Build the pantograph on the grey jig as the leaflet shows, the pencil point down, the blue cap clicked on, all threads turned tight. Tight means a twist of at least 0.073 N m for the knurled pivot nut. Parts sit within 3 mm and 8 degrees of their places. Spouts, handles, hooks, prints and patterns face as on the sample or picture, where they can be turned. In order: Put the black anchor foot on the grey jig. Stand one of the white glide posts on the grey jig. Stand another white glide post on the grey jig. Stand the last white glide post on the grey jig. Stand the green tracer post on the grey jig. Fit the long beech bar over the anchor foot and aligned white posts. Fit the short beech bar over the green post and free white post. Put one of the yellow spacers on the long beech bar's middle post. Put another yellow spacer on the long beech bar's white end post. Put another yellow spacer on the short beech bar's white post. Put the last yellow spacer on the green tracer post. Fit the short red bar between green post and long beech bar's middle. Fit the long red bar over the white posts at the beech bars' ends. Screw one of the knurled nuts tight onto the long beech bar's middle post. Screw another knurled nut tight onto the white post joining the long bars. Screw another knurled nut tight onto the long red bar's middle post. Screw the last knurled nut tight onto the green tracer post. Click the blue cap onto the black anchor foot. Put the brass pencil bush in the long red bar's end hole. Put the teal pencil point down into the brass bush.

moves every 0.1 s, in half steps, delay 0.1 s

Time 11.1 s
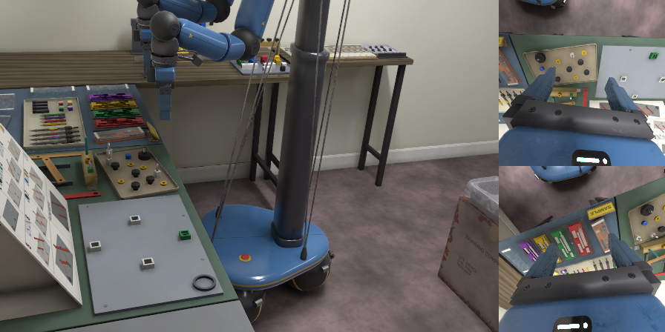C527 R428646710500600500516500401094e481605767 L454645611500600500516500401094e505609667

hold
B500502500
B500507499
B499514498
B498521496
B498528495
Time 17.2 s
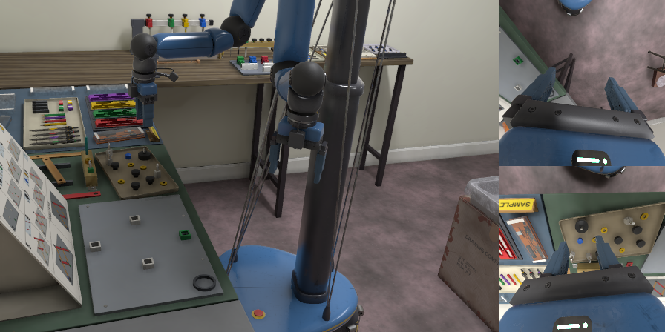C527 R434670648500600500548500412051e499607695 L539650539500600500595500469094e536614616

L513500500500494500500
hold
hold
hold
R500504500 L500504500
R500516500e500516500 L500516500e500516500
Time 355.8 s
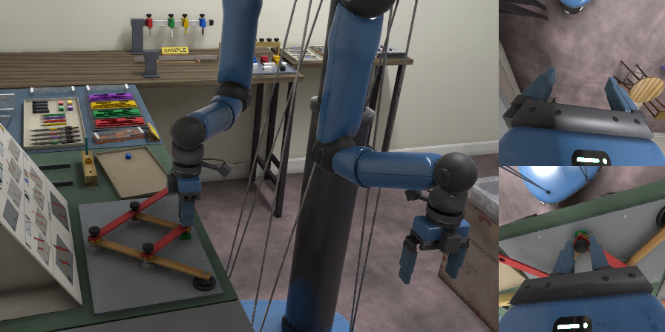C527 R476687541500600500536500407030e500633617 L601669475500600500597500524094e558633539

R499500502500440500500
hold
R500498500
hold
hold
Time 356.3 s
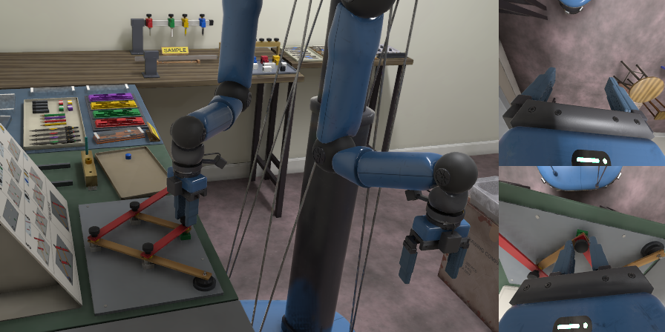C527 R476687541500600500567500426030e500633617 L601669475500600500597500524094e558633539

R500500500
R500500500500524500483
R500500500500564500500
R500500500500592500500
R500500500500602500500
R500500500500602500500
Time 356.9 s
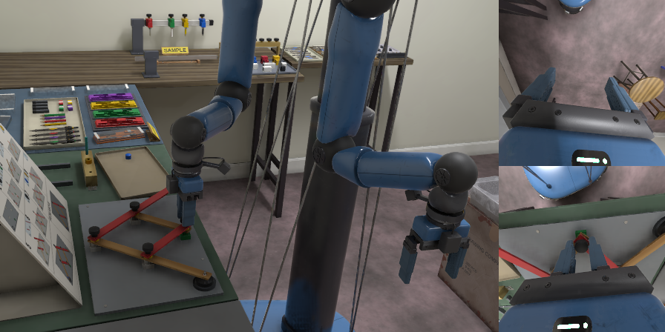C527 R476687541500600500530500405024e500633617 L601669475500600500597500524094e558633539

R500500500500602500500
R500500500500604500500
R500500500500604500500
R499500502500604500500
R499500502500604500500
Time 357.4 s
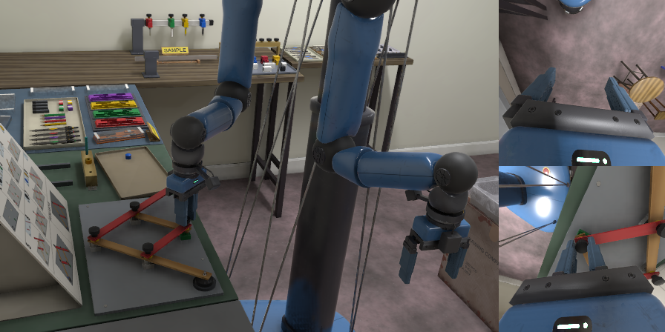C527 R476687541500600500438500422024e500633617 L601669475500600500597500524094e558633539

R502500501500604500500
R502500501499606502500
R501500503500582500500
R501500503500538500500
R502500501500510500500
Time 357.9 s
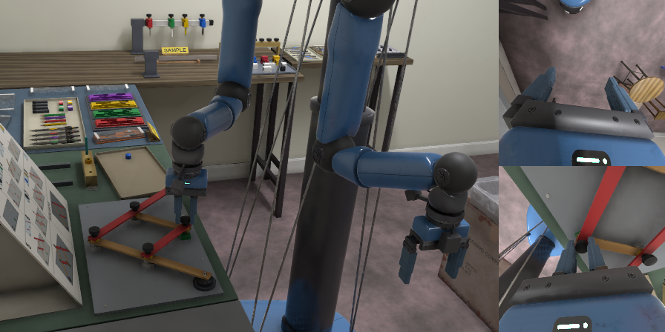C527 R475687541500600500400500502024e500633617 L601669475500600500597500524094e558633539

hold
hold
R502500501501502498510
hold
hold
hold
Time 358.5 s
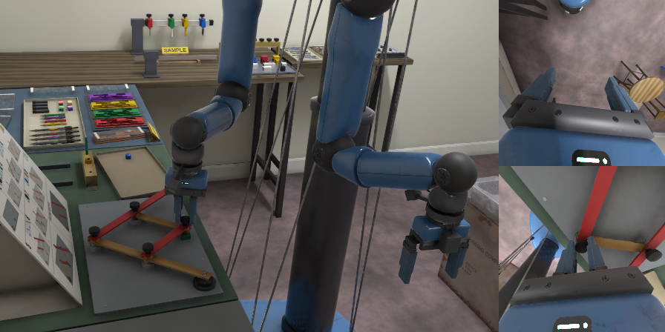C527 R475687541500600500400500505023e500633617 L601669475500600500597500524094e558633539

hold
R500500500500502500500
hold
hold
R500488500
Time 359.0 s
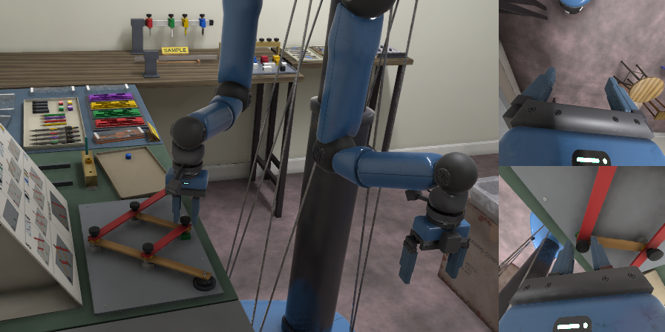C527 R476687541500600500400500506033e500633617 L601669475500600500597500524094e558633539

R499476504
R493466517
R483460534
R471474558
R460494580500498500500
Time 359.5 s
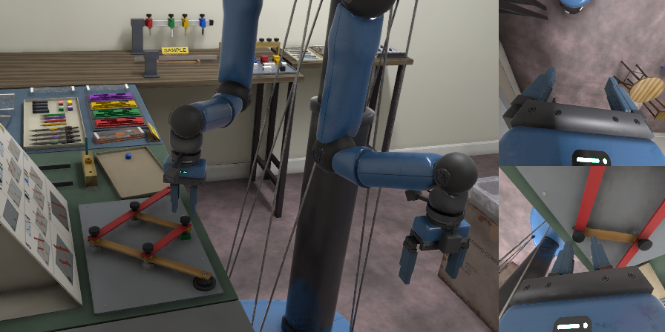C527 R474680545500600500400500506033e500633620 L601669475500600500597500524094e558633539

R455504588
R455508588
R455510588
R453510588
R453510588502498501500
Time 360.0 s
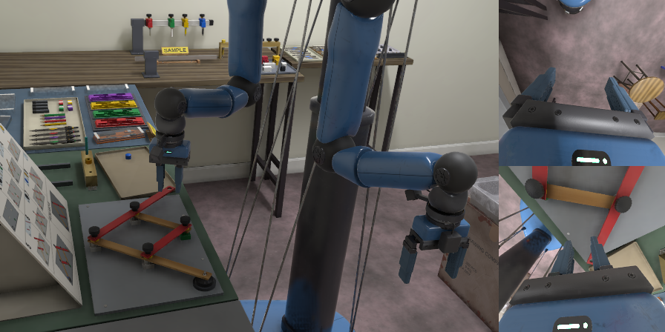C527 R462680569500600499400501506033e508633633 L601669475500600500597500524094e558633539

R454512590
R452512590
R453510588501498503500
R453510588
R454510590
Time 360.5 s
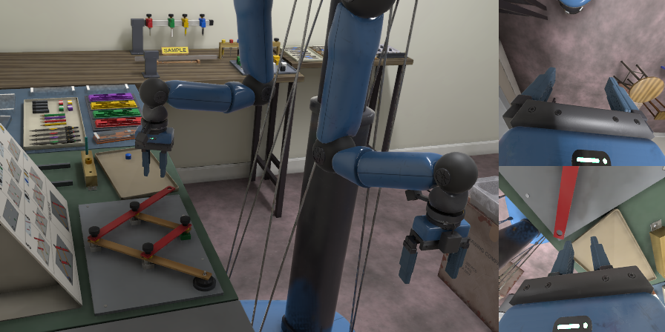C527 R449683593500600499400500504033e518631633 L601669475500600500597500524094e558633539

R452510590
R453512588
R452512590502498501500
R452510590
R450510589
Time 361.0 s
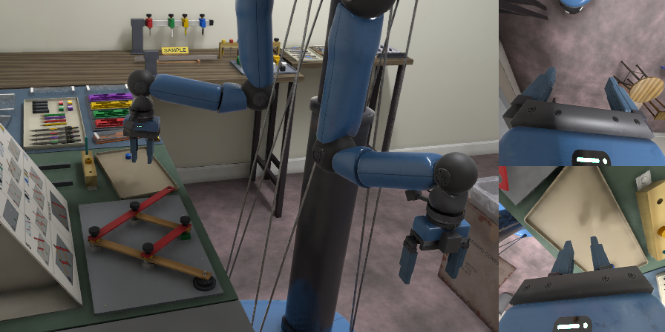C527 R436686618500600499400500503033e516632624 L601669475500600500597500524094e558633539

R453510588
R457510583
R459510575502498501500
R470510555
R480512536
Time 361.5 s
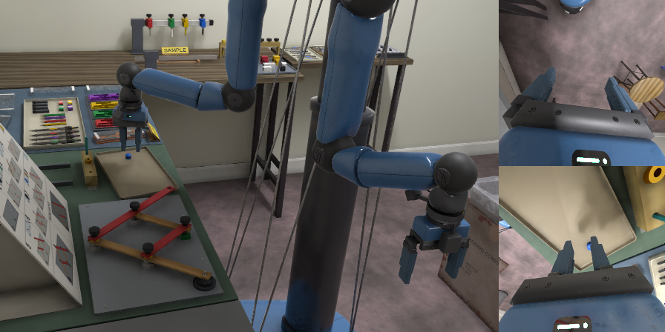C527 R424689641500600500400500503033e502633623 L601669475500600500597500524094e558633539

R490510518
R496506505
hold
R500500500
hold
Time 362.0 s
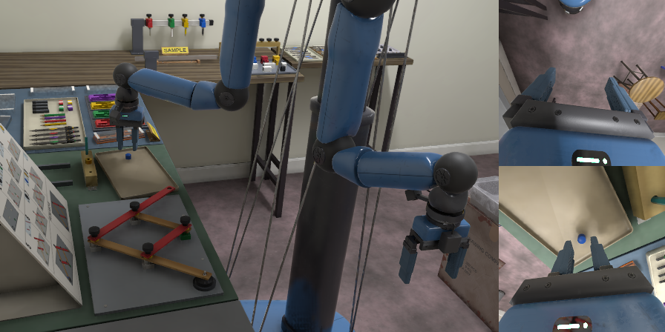C527 R422692646500600500400500502033e499633624 L601669475500600500597500524094e558633539

hold
R500506500500500500496
R500514500
R502522501
R502528501
R500524500
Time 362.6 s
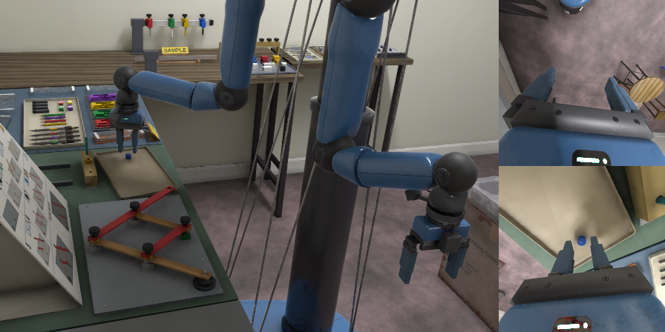C527 R422694646500600500400500502031e499633624 L601669475500600500597500524094e558633539

R500516500
R500508500
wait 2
R500500500500500500471
R500500500
hold
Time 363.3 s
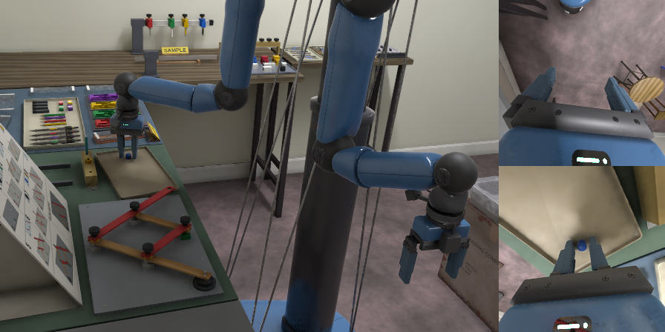C527 R422699646500600500400500502029e499633624 L601669475500600500597500524094e558633539

hold
hold
hold
R500498500
R501490496
R505480491
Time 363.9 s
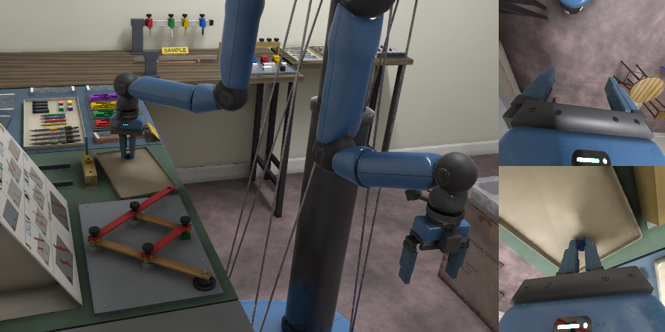C527 R422698646500600500400500502016e498633624 L601669475500600500597500524094e558633539

R514474471500494500500
R523472447500488500500
R535476425500486500500
R541484412498484499500
R543488407498482499500
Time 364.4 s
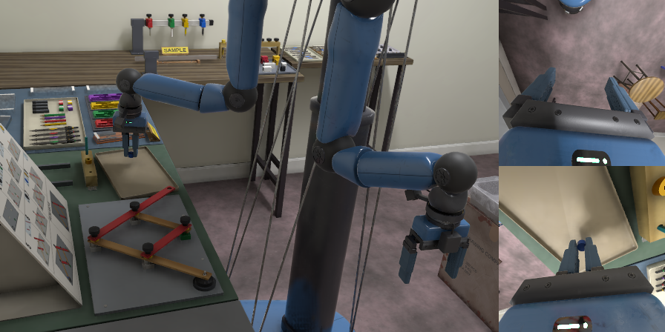C527 R427692635500600501400500495016e506633623 L601669475500600500597500524094e558633539

R541488406498482499500
R541488406498482499500
R541488406498482499500
R543488407498482499500
R543488405498482499500
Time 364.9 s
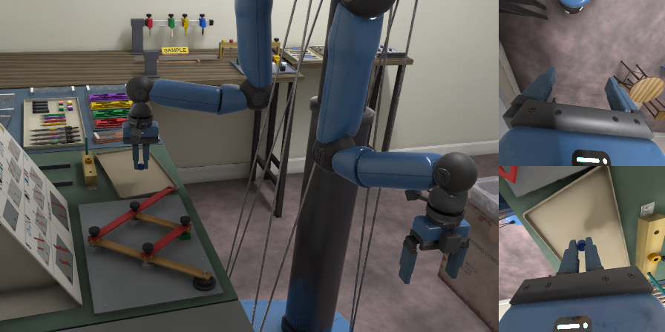C527 R438688609500600501403500478016e516632627 L601669475500600500597500524094e558633539

R541490404498482499500
R541490404498482499500
R541488406498482499500
R541488406499482497500
R541490404499482497500
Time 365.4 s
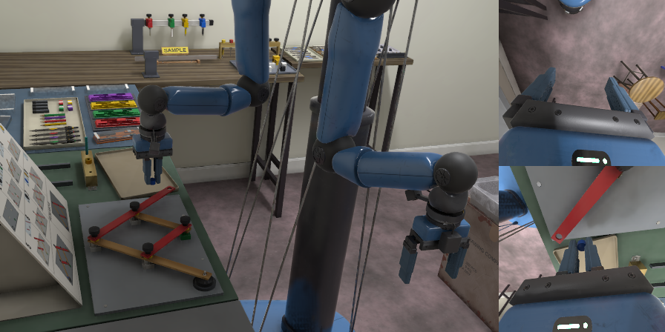C527 R450685582499600501408499461016e513632632 L601669475500600500597500524094e558633539

R542490402498482499500
R541492404498482499500
R541492404498482499500
R542492402499482497500
R542494402501482498500
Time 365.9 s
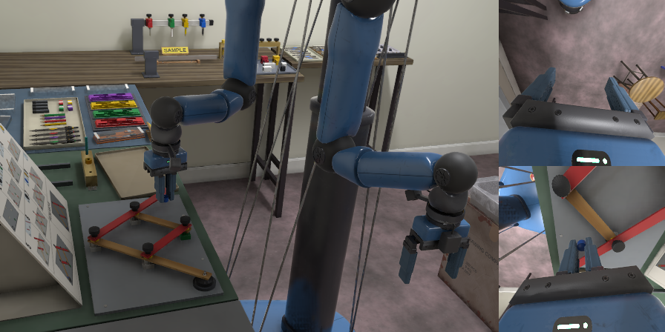C527 R462683556499600500416500445016e502633625 L601669475500600500597500524094e558633539

R541496404500482500500
R541498404498482499500
R541500404498482499500
R541504404498482499500
R541506404498482499500
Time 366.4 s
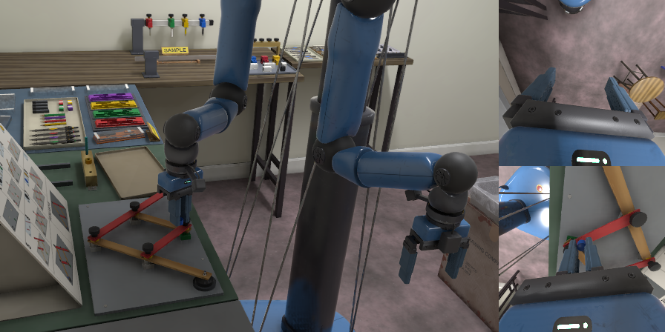C527 R474682530500600501427500432016e496631606 L601669475500600500597500524094e558633539

R541508406498482499500
R539510412500484500500
R534512421500486500500
R526514439498488499500
R517514461498490499500
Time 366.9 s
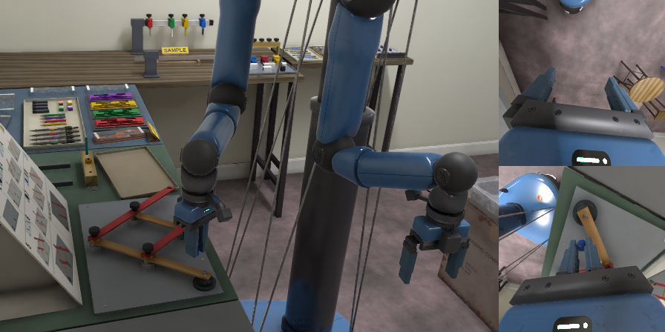C527 R485685505499600501439500421016e496624583 L601669475500600500597500524094e558633539

R508510482
R502506494
hold
hold
hold
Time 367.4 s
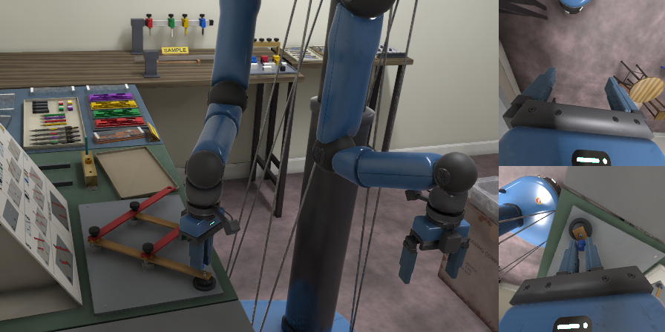C527 R487688499500600500443500418016e496621578 L601669475500600500597500524094e558633539

hold
hold
R505500497
R511502493
R514502490
R513502492
